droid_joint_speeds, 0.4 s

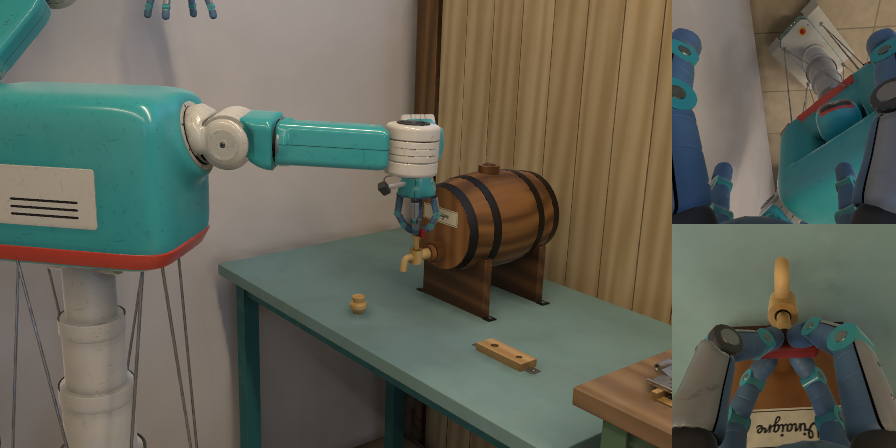R joints 5 88 -7 99 86 -83 10, 370 -569 201, 7 -1 -100, 100 3 7, 11, tips 0 -10 122, 12 0 121, 0 15 123, -16 0 122. L joints 147 14 -92 35 -36 115 -30, 350 -57 641, 0 0 -100, 0 -100 0, 126, tips 0 73 123, 73 0 123, 0 -73 123, -73 0 123. Torso joints 445. Base. Camera -1355 -784 705, 94 21 -28, 22 -97 1

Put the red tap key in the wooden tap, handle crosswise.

[-0.01, -0.04, -0.04, 0.00, -0.05, 0.03, 0.01, 1.00, 0.000, 0.000, 0.000, 0.000, 0.000, 0.000, 0.000, 0.000, -0.003, 0.000, 0.000, 0.000, 0.00, 0.00, 0.00, 0.00, 0.00, 0.00, 0.00, 0.00, 0.000, 0.000, 0.000, 0.000, 0.000, 0.000, 0.000, 0.000, 0.000, 0.000, 0.000, 0.000, 0.000, 0.000, 0.000, 0.000]
